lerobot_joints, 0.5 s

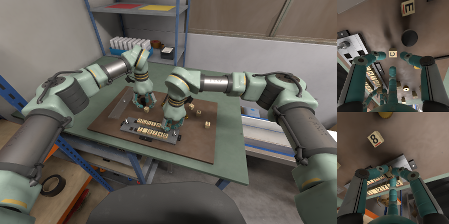R joints 88 23 -91 103 -125 100 41, 485 -40 958, 5 10 -99, -99 -14 -7, 14, tips 0 -20 147, 5 2 146, -16 10 146. L joints 88 11 -85 57 -132 113 5, 625 78 973, 0 0 -100, 100 -7 0, 38, tips 0 27 147, 23 -13 147, -23 -14 147. Torso joints 389. Base. Head -3 45. Camera 109 -5 1427, 70 -4 -71, -6 -100 0
{"right_j1.pos": 88.1, "right_j2.pos": 22.9, "right_j3.pos": -90.7, "right_j4.pos": 102.9, "right_j5.pos": -125.1, "right_j6.pos": 99.8, "right_j7.pos": 41.5, "right_grip.pos": 10, "right_thumb_x.pos": 0.0, "right_thumb_y.pos": -20.5, "right_thumb_z.pos": 146.5, "right_index_x.pos": 5.2, "right_index_y.pos": 2.5, "right_index_z.pos": 146.1, "right_middle_x.pos": -16.5, "right_middle_y.pos": 9.8, "right_middle_z.pos": 146.4, "left_j1.pos": 87.7, "left_j2.pos": 11.1, "left_j3.pos": -84.8, "left_j4.pos": 57.4, "left_j5.pos": -131.6, "left_j6.pos": 112.9, "left_j7.pos": 5.0, "left_grip.pos": 27, "left_thumb_x.pos": 0.0, "left_thumb_y.pos": 27.0, "left_thumb_z.pos": 146.6, "left_index_x.pos": 23.0, "left_index_y.pos": -13.3, "left_index_z.pos": 146.5, "left_middle_x.pos": -23.5, "left_middle_y.pos": -13.7, "left_middle_z.pos": 146.7, "t1.pos": 389.5, "forward.pos": 0.0, "left.pos": 0.0, "turn_left.pos": 0.0, "pan.pos": -3.4, "tilt.pos": 44.8}

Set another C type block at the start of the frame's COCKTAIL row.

{"right_j1.pos": 88.5, "right_j2.pos": 22.0, "right_j3.pos": -91.3, "right_j4.pos": 101.9, "right_j5.pos": -124.8, "right_j6.pos": 100.5, "right_j7.pos": 41.0, "right_grip.pos": 0, "right_thumb_x.pos": 0.0, "right_thumb_y.pos": -18.2, "right_thumb_z.pos": 145.6, "right_index_x.pos": 3.8, "right_index_y.pos": 1.7, "right_index_z.pos": 145.5, "right_middle_x.pos": -13.2, "right_middle_y.pos": 6.9, "right_middle_z.pos": 144.9, "left_j1.pos": 86.0, "left_j2.pos": 11.0, "left_j3.pos": -84.8, "left_j4.pos": 56.9, "left_j5.pos": -131.9, "left_j6.pos": 111.3, "left_j7.pos": 5.5, "left_grip.pos": 26, "left_thumb_x.pos": 0.0, "left_thumb_y.pos": 25.1, "left_thumb_z.pos": 146.6, "left_index_x.pos": 21.6, "left_index_y.pos": -12.4, "left_index_z.pos": 146.6, "left_middle_x.pos": -21.5, "left_middle_y.pos": -12.8, "left_middle_z.pos": 146.6, "t1.pos": 389.5, "forward.pos": 0.0, "left.pos": 0.0, "turn_left.pos": 0.0, "pan.pos": -3.4, "tilt.pos": 44.8}
